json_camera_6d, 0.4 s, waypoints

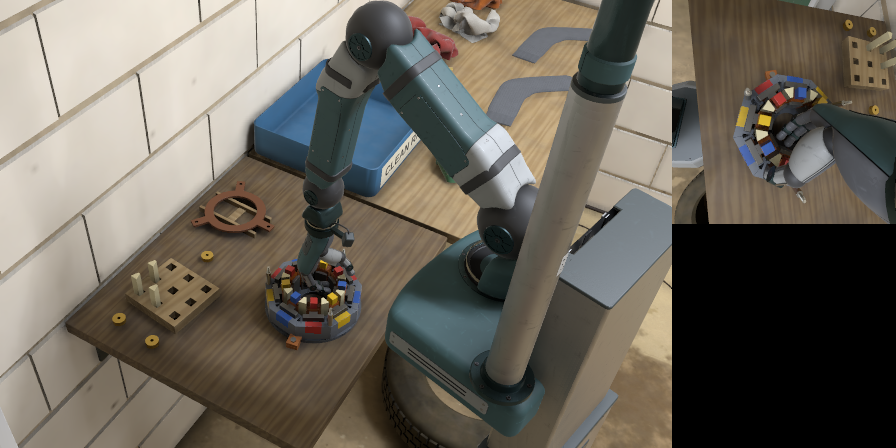R 2 111 1550, 55 52 66, -81 52 27, 45, tips 15 17 124, 24 77 125, 6 77 125. Base. Camera 1214, 5 -73 -68
{"arm": {"position": [0.002, 0.111, 1.550], "rotation": [0.206, 0.677, -0.706, -0.809, 0.524, 0.265], "gripper": 0.045, "thumb": [0.015, 0.017, 0.124], "index": [0.024, 0.077, 0.125], "middle": [0.006, 0.077, 0.125]}, "base": [0.000, 0.000, 0.000]}

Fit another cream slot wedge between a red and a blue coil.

{"arm": {"position": [-0.002, 0.118, 1.555], "rotation": [0.215, 0.676, -0.705, -0.808, 0.529, 0.261], "gripper": 0.045, "thumb": [0.015, 0.017, 0.124], "index": [0.024, 0.077, 0.125], "middle": [0.006, 0.077, 0.125]}, "base": [0.000, 0.000, 0.001]}
